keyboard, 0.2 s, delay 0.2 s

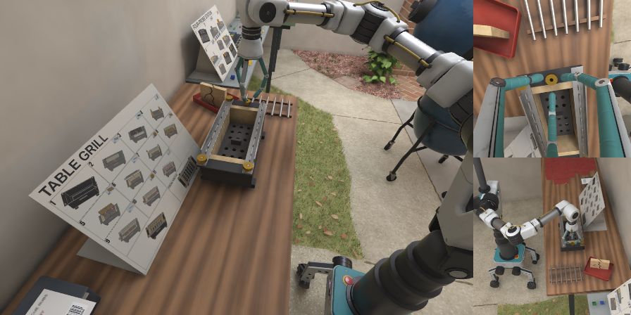R 53 450 787, 1 100 -1, 62 -1 -79, 41, tips 0 -27 199, 23 13 199, -23 14 200. Base. Camera 1462, 2 70 71, 100 -3 0

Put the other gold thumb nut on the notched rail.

> x1
